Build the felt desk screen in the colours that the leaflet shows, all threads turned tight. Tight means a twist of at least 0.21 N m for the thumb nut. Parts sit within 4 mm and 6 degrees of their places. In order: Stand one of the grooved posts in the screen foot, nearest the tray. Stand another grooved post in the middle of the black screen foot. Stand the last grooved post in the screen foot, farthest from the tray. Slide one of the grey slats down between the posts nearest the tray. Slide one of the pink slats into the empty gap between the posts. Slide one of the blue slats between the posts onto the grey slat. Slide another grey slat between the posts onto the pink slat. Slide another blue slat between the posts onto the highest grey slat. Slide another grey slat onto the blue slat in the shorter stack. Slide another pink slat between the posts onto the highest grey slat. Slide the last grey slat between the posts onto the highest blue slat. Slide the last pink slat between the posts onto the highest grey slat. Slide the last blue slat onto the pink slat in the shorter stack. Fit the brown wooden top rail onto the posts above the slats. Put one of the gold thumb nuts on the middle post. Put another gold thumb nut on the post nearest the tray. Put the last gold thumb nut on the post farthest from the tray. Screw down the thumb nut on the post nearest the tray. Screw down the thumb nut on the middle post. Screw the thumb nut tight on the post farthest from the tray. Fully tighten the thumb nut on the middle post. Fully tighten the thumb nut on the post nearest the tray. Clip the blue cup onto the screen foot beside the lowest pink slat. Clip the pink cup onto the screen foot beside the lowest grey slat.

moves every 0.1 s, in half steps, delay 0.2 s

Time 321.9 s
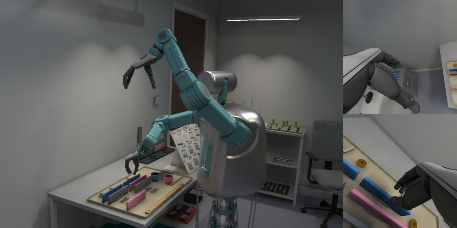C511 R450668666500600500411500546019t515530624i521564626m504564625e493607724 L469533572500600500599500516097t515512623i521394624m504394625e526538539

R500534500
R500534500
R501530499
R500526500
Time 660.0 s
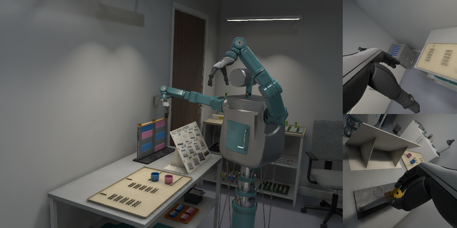C511 R494619853500600500513500401023t515528624i521567625m504566626e551580852 L563533643500600500584500554097t515512623i521394624m504394625e628538636

R501500501500528500500t501508497i499495498m500496498
R501500501500550500500t502516495i499490497m500493497
R500500500500576500500t503520493i500487496m500492497
R500500500499596501500
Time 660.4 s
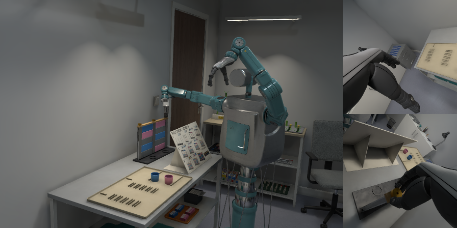C511 R494619853500600501497501400021t514530624i521566625m504565625e558577856 L563533643500600500584500554097t515512623i521394624m504394625e628538636

R501500501499604501500i499487496
R501500499499602501500
R501500499499598501500e578440505
R500500500499590501500
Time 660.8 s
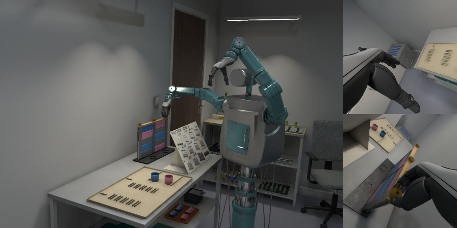C511 R494619853501600501434501425019t515531624i521566625m504564625e579570863 L563533643500600500584500554097t515512623i521394624m504394625e628538636

R500500500500582500500
R500498500501574501500
R500498503501570501500
R500498503500566500500
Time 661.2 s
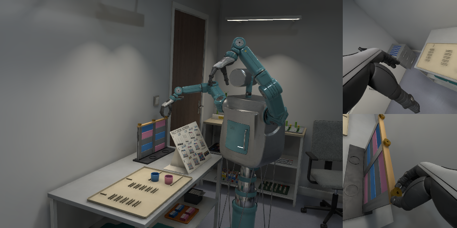C511 R494619853501600500402501479019t515531624i521566625m504564625e587553859 L563533643500600500584500554097t515512623i521394624m504394625e628538636

R499498501500562500500
R500500500500562500500e453422430
R500500500500564500500e467462457
R500500500501576499500e478504496
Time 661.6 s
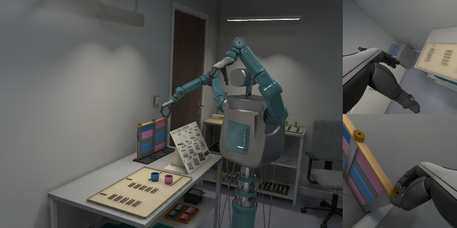C511 R494619853501600499403501526019t515531624i521566625m504564625e579533846 L563533643500600500584500554097t515512623i521394624m504394625e628538636

R499500501500594500500e466520507
R499498501501604501500
R499498501501602501500
R499500501500576500500
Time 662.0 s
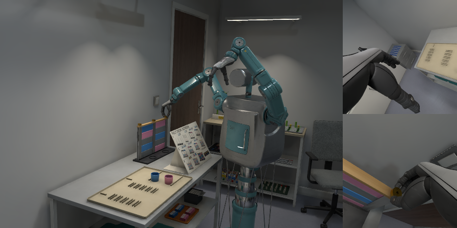C511 R494619852500600499435501576019t515531624i521566625m504563625e571535844 L563533643500600500584500554097t515512623i521394624m504394625e628538636

R500500503500536500500
hold
hold
R501498501500506500500
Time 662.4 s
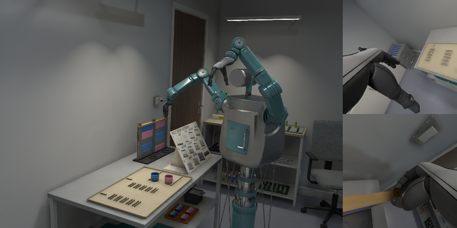C511 R493619852500600499473500596019t514530624i521565625m504563625e564536841 L563533643500600500584500554097t515512623i521394624m504394625e628538636

R500498503500538500500
R500498503500574500500
R500498503501592499500
R500500503500590500500e438528473
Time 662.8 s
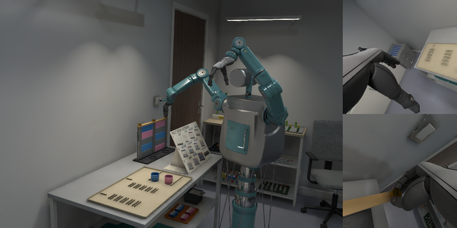C511 R493619852499600499491501600019t513530624i521564625m504563625e558538839 L563533643500600500584500554097t515512623i521394624m504394625e628538636

R503498503500558500500
hold
R503498500t509520494i499490497
hold
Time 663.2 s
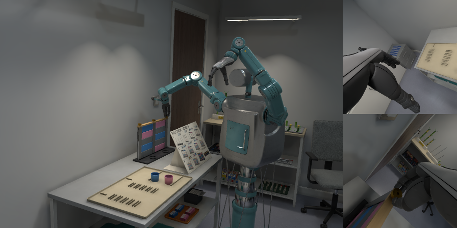C511 R493619853500600500541500591019t510530623i521564624m504564625e549542835 L563533643500600500584500554097t515512623i521394624m504394625e628538636

Rt507515496i499492498m500495499
R503500500t502505499i500497499m500498499
Rt500499500i500501500m500501500
Rt500499500
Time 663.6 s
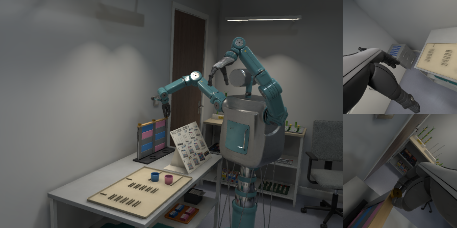C511 R493619853500600500541500591019t511530624i521564625m504564625e549542835 L563533643500600500584500554097t515512623i521394624m504394625e628538636

R501500501500498500500t500499500i500502500m500502500
R501500501500494500500t500498500i500502500m500503500
R500498500500490500500t500494500i500506500m500507500
R500496500500478500500t503493500
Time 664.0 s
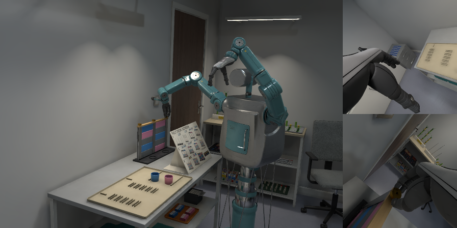C511 R493619853500600500539500592024t510527624i522566625m504566625e550541835 L563533643500600500584500554097t515512623i521394624m504394625e628538636

R500496500497466500500t504495500
R500498500500462500500
R500500500500462500500t502500500
R501504499500466500500
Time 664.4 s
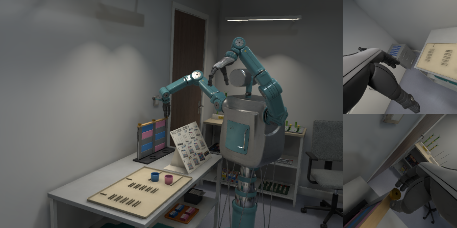C511 R493618853500600499523501597036t513521624i522571625m504572625e554539837 L563533643500600500584500554097t515512623i521394624m504394625e628538636

R501506499500474500500
R500504500500486500500i500501500
hold
hold
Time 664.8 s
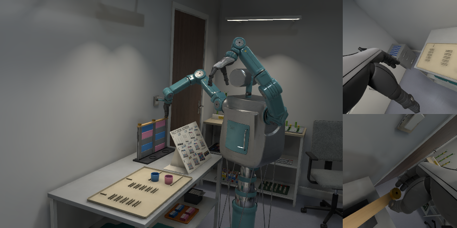C511 R493619853500600500501500600036t514521624i522571625m504572625e558538839 L563533643500600500584500554097t515512623i521394624m504394625e628538636

Rt501502500i500499500m500497500
Rt501508500i500493500m500492500
Rt501511500i500490500m500489500
Ri500490500m500495500
Rt500499500i499496500m500495500
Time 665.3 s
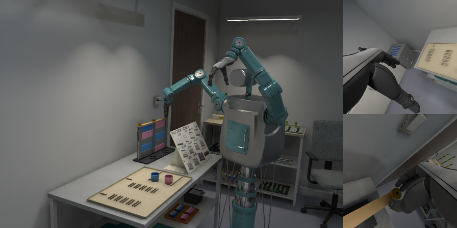C511 R493619853500600500500500600028t515525624i522569625m504567625e558538839 L563533643500600500584500554097t515512623i521394624m504394625e628538636

Rt501508497i499495498m500498498
Rt502521493i499488495m500494497
Rt503531488i499482493m500492496
R500498500500502500500t503529489
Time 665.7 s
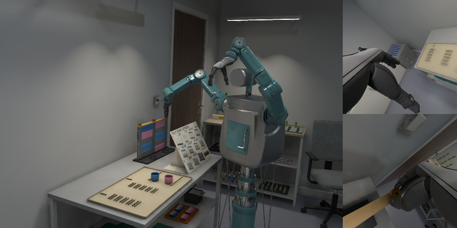C511 R493619853500600500500500600019t515529624i521565625m504562624e558538839 L563533643500600500584500554097t515512623i521394624m504394625e628538636

R500498500500518500500t503529489i499480493m501491497
R499500501500538500500
R499500501500546500500e465512483
R500500500500544500500t505526490i499483494m500492497
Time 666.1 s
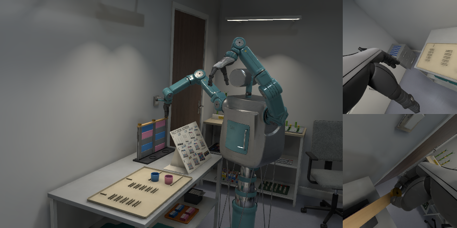C511 R493619853500600500518500598018t512530624i522563625m504562625e555539838 L563533643500600500584500554097t515512623i521394624m504394625e628538636

R501500501500528500500t508528489m500491496
Ri498483494m500490496
Rt511527489i498484494
Rm501491496
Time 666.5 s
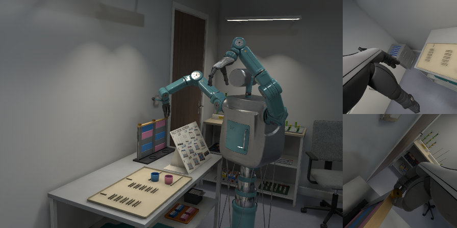C511 R493619853499600500534501594017t510530623i522563625m504562625e551541836 L563533643500600500584500554097t515512623i521394624m504394625e628538636

R503500500500504500500t511526490i498485494
R501498501500520500500
R500498500500534500500
R500500500500526500500t512527490
hold
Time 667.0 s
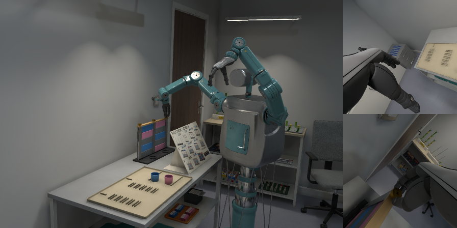C511 R493619853500600500545500589018t510530623i521563625m504562625e549542835 L563533643500600500584500554097t515512623i521394624m504394625e628538636

hold
R500500500500512500500t513527489
R500498500500526500500
R500498500500530500500
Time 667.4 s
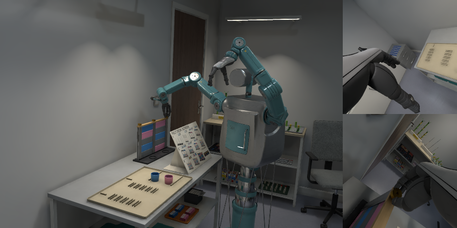C511 R493619853499600500549501587018t510530623i521563625m505562625e547543835 L563533643500600500584500554097t515512623i521394624m504394625e628538636

R500500500500528500500t514528489i499484494
R501500501500518500500
hold
R500498500500504500500t515528489
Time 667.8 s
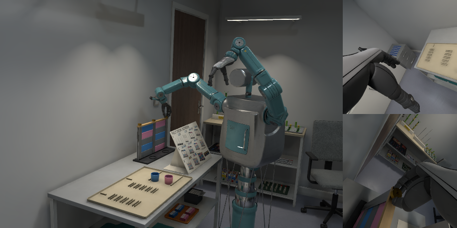C511 R493619853499600500565500576018t511530623i522563625m505563625e545546834 L563533643500600500584500554097t515512623i521394624m504394625e628538636

hold
hold
Rt516528489
hold
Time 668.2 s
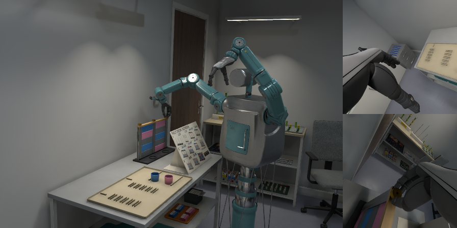C511 R493619853500600500566500575018t511530623i522563625m505563625e544546834 L563533643500600500584500554097t515512623i521394624m504394625e628538636

hold
R499498501t517528488
hold
hold
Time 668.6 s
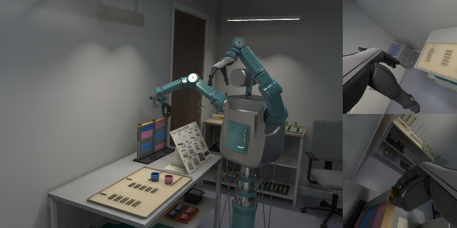C511 R493619853500600500566500575018t512530623i522563625m505562625e544546834 L563533643500600500584500554097t515512623i521394624m504394625e628538636

R499498501500518500500
R499498501500532500500
R499498501500526500500
hold
